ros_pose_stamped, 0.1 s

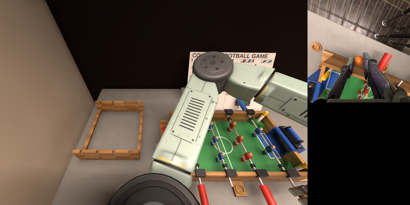R 302 -434 105, 0 -1 -100, -38 92 -1, 23. Base. Head 0 46. Camera 236 0 548, 69 0 -72, 0 -100 0
pose: {position: {x: 0.3020, y: -0.4344, z: 0.1051}, orientation: {x: 0.194, y: -0.981, z: 0.005, w: 0.000}}
gripper: {position: 0.0229}
base: {forward: 0.0000, left: 0.0000, turn_left: 0.000}
head: {pan: -0.001, tilt: 0.804}

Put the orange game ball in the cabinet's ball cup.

pose: {position: {x: 0.3099, y: -0.3724, z: 0.1168}, orientation: {x: 0.103, y: -0.995, z: -0.001, w: -0.001}}
gripper: {position: 0.0000}
base: {forward: 0.0000, left: -0.0001, turn_left: 0.000}
head: {pan: 0.000, tilt: 0.802}
